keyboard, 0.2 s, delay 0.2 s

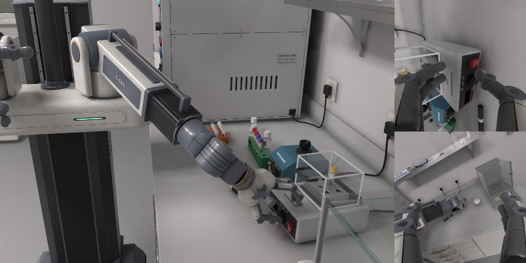R -276 147 553, 97 18 17, 9 39 -92, 126, tips 0 -75 146, 12 74 147, -12 74 147. L 214 522 776, 71 67 21, -64 74 -18, 48, tips 0 33 145, 12 -32 147, -12 -32 147. Camera 612, 0 38 92, 100 0 0

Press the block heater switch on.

-
